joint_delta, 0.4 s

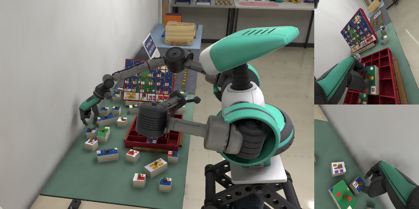R joints 113 28 -124 59 118 -36 -4, 717 -171 78, 0 0 -100, 90 44 0, 11, tips 15 29 125, 15 65 126, 6 44 74, -10 40 66, -21 39 60. L joints 108 2 -103 109 49 -48 62, 354 -236 87, 14 -12 -98, -43 89 -17, 1, tips 15 -35 125, 16 -58 126, 7 -44 68, -10 -41 60, -22 -40 54. Torso joints 198. Base. Camera 214 1015 826, 13 -88 -46, -99 -15 0

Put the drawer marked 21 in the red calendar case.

R489498502494497507497501t500500500i500500500m500500500r500500499l500500500 L494490494479523508482499t501495498i501506498m500500500r500500500l500500500 B500500500
